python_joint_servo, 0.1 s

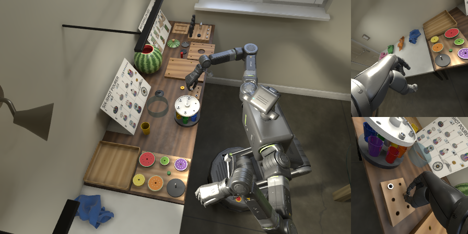R joints 91 111 -83 119 103 -52 -18, 353 -463 54, 0 0 -100, 93 37 0, 4, tips 15 33 124, 16 60 125, 7 44 66, -10 42 58, -21 41 53. L joints 127 70 -67 107 90 -103 36, 434 349 320, 0 0 -100, -100 0 0, 33, tips 15 -13 125, 15 -80 126, 6 -43 74, -10 -41 66, -22 -39 59. Torso joints 175. Base. Camera 567 596 1314, -5 -55 -83, -99 13 -3
right.servo_j([1.597, 1.944, -1.449, 2.073, 1.800, -0.912, -0.321])
right.gripper.move(0.004)
right.move_thumb(0.015, 0.033, 0.124)
right.move_index(0.016, 0.060, 0.125)
right.move_middle(0.007, 0.044, 0.066)
right.move_ring(-0.010, 0.042, 0.058)
right.move_little(-0.021, 0.041, 0.053)
left.servo_j([2.209, 1.221, -1.172, 1.872, 1.577, -1.801, 0.636])
left.gripper.move(0.033)
left.move_thumb(0.015, -0.013, 0.125)
left.move_index(0.015, -0.080, 0.126)
left.move_middle(0.006, -0.043, 0.074)
left.move_ring(-0.010, -0.041, 0.066)
left.move_little(-0.022, -0.039, 0.059)
torso.move(0.175)
base.move(0.000, 0.000, 0.000)

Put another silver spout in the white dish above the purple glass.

right.servo_j([1.612, 1.942, -1.382, 2.067, 1.837, -0.990, -0.325])
right.gripper.move(0.000)
right.move_thumb(0.016, 0.041, 0.122)
right.move_index(0.017, 0.054, 0.123)
right.move_middle(0.007, 0.045, 0.064)
right.move_ring(-0.010, 0.043, 0.057)
right.move_little(-0.021, 0.041, 0.052)
left.gripper.move(0.034)
left.move_index(0.015, -0.079, 0.126)
left.move_ring(-0.010, -0.040, 0.065)
left.move_little(-0.021, -0.039, 0.059)
